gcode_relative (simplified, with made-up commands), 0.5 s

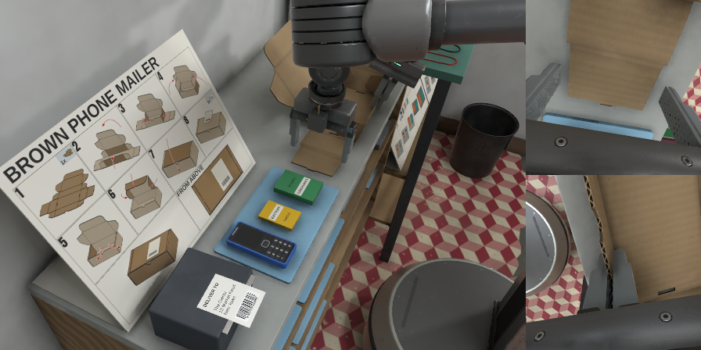R 417 -49 876, 21 26 -94, 98 -3 21, 3. L 480 170 884, 0 -3 -100, -100 2 0, 100. Base. Camera 281 895 1524, 29 -65 -70, -90 -43 2

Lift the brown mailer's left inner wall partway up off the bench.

T1 G91 G1 X0.0 Y0.0 Z0.0 A0.0 B0.0 C0.0 S0.2
T2 G91 G1 X1.2 Y10.9 Z-0.4 A1.5 B0.0 C0.0 S110.0
